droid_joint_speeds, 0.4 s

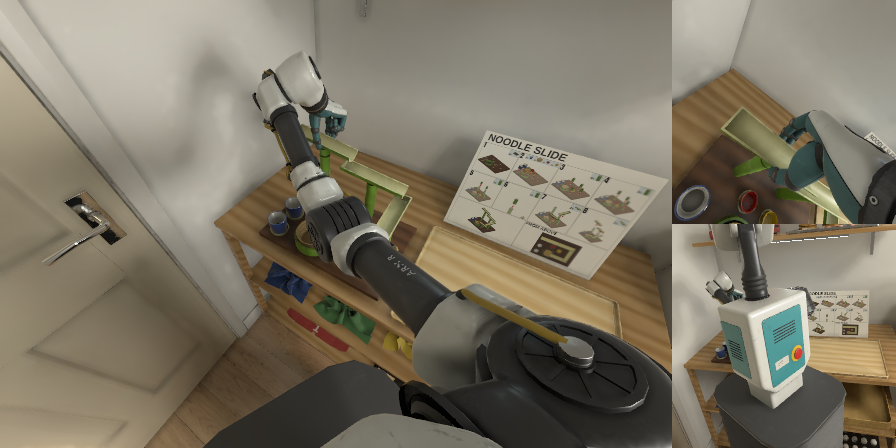R joints 64 1 58 -32 -96 49, 658 -328 1067, 1 -1 -100, 51 -86 2, 38, tips 16 18 124, 23 71 125, 6 71 125, -10 43 56, -22 41 51. Torso joints 352. Base. Head -29 47. Camera 79 -41 1450, 57 -33 -75, -48 -88 2

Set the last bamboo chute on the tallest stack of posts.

[-0.02, 0.00, -0.01, 0.00, 0.02, 0.01, 0.76, -0.003, 0.000, 0.000, 0.000, 0.000, 0.000, 0.000, 0.000, 0.000, 0.000, 0.000, 0.000, 0.000, 0.000, 0.000, 0.000, 0.000, 0.000, 0.000, 0.00, 0.00]
